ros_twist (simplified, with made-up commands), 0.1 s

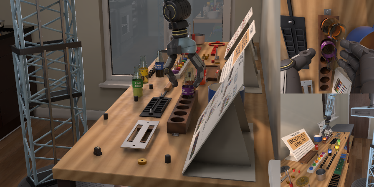R 701 267 106, 9 8 -99, 72 69 12, 65, tips 0 -44 176, 30 41 178, 0 45 178, -30 42 178. Base. Camera 1930 -724 546, -81 51 -30, 54 84 -3

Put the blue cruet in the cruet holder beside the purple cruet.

twist: {linear: {x: -0.029, y: 0.012, z: 0.179}, angular: {x: 0.00, y: 0.00, z: 0.00}}
gripper: {position: 0.064}
thumb: {thumb_x: 0.000, thumb_y: 0.000, thumb_z: 0.000}
index: {index_x: 0.000, index_y: 0.000, index_z: 0.000}
middle: {middle_x: 0.000, middle_y: 0.000, middle_z: 0.000}
ring: {ring_x: 0.000, ring_y: 0.000, ring_z: 0.000}
cmd_vel: {linear: {x: 0.000, y: 0.000}, angular: {z: 0.00}}
